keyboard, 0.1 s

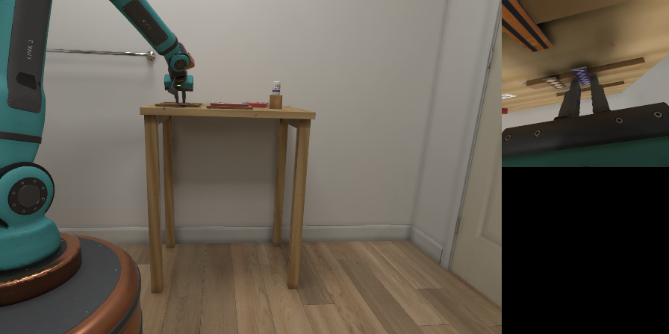R -298 44 1397, -10 71 70, -99 0 -14, 17. Camera 869, 1 23 97, 100 -3 0

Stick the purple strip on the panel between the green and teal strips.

> d2 r6 s1 e1 x3
